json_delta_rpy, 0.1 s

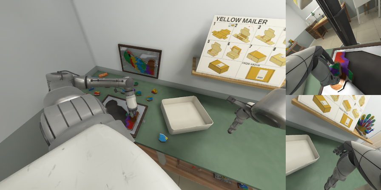R 561 -24 305, 0 0 -100, 100 0 0, 104, tips 9 -10 133, 25 112 135, 7 113 135, -11 113 131. L 311 439 69, 1 0 -100, 37 93 1, 28, tips 13 -19 134, 16 -77 136, 7 -48 68, -11 -47 60. Base. Head 50 47. Camera 106 64 719, 44 52 -73, 77 -64 0

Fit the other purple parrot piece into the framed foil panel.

{"left": {"position": {"x": -20.1, "y": 0.5, "z": -3.4}, "rotation": {"roll": -0.2, "pitch": 0.1, "yaw": -4.9}, "grip": 0.12}}
